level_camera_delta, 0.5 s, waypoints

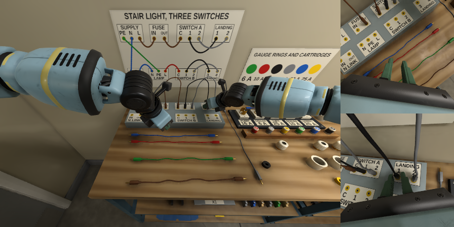R 203 399 507, -24 74 62, 94 1 35, 20. L -23 331 307, 25 91 34, 64 11 -76, 23. Base. Head 0 42. Camera 464, 0 67 74, 100 0 0

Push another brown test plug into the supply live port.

R502492492501500499499 L498502492497503506500 B500500500 E500500
